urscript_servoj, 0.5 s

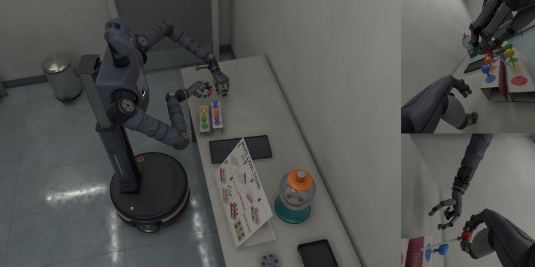R joints 46 1 -100 101 -40 -76 44, 431 187 927, 86 0 -50, 30 80 52, 20, tips 15 30 124, 23 64 125, 6 65 125, -10 43 56, -22 42 51. L joints 44 67 -76 88 -30 31 93, 500 272 833, 11 -38 -92, -58 72 -38, 42, tips 15 -18 124, 23 -76 125, 7 -75 125, -10 -40 66, -21 -39 59. Torso joints 728. Base. Camera 539 -1342 2453, -7 63 -78, 100 4 -6
servoj([0.7987, 0.0112, -1.7537, 1.7687, -0.6974, -1.3241, 0.7745]) # right
rq_move(203) # right
set_thumb([0.015, 0.030, 0.124]) # right
set_index([0.023, 0.064, 0.125]) # right
set_middle([0.006, 0.065, 0.125]) # right
set_ring([-0.010, 0.043, 0.056]) # right
set_little([-0.022, 0.042, 0.051]) # right
servoj([0.7711, 1.1687, -1.3291, 1.5403, -0.5160, 0.5397, 1.6234]) # left
rq_move(143) # left
set_thumb([0.015, -0.018, 0.124]) # left
set_index([0.023, -0.076, 0.125]) # left
set_middle([0.007, -0.075, 0.125]) # left
set_ring([-0.010, -0.040, 0.066]) # left
set_little([-0.021, -0.039, 0.059]) # left
set_torso([0.728])
set_base([0.000, 0.000, 0.0000])

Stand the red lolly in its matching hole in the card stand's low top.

servoj([0.9225, 0.0587, -1.8573, 1.7604, -0.6266, -1.0838, 0.7042]) # right
rq_move(241) # right
set_thumb([0.016, 0.047, 0.119]) # right
set_index([0.023, 0.054, 0.122]) # right
set_middle([0.006, 0.056, 0.122]) # right
set_ring([-0.011, 0.044, 0.055]) # right
set_little([-0.022, 0.042, 0.050]) # right
servoj([0.7706, 1.1681, -1.3289, 1.5394, -0.5159, 0.5398, 1.6227]) # left
set_index([0.023, -0.077, 0.125]) # left
